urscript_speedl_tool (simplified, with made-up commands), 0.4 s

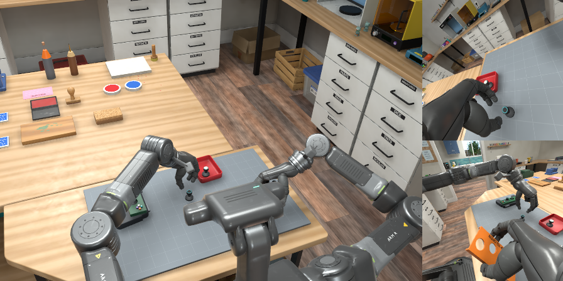R 182 840 789, -19 74 -64, -96 0 29, 53, tips 15 13 124, 24 81 126, 6 81 125, -10 43 55, -22 42 51. L -53 902 944, 0 100 0, -61 0 -79, 29, tips 15 -25 124, 24 -69 125, 7 -69 125, -10 -40 66, -22 -40 59. Base. Camera 1841, 2 61 79, 100 -3 0

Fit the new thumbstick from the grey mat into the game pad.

right: speedl(in_tool([0.000, 0.000, 0.000, 0.00, 0.00, 0.00]), a=5)
right: rq_move(154)
right: set_thumb([0.000, 0.000, 0.000])
right: set_index([0.000, 0.000, 0.000])
right: set_middle([0.000, 0.000, 0.000])
right: set_ring([0.000, 0.000, 0.000])
right: set_little([0.000, 0.000, 0.000])
left: speedl(in_tool([0.025, -0.005, 0.063, 0.00, 0.00, 0.00]), a=5)
left: rq_move(176)
left: set_thumb([0.000, 0.000, 0.000])
left: set_index([0.000, 0.000, 0.000])
left: set_middle([0.000, 0.000, 0.000])
left: set_ring([0.000, 0.000, 0.000])
left: set_little([0.000, 0.000, 0.000])
set_base([0.000, 0.000, 0.000])
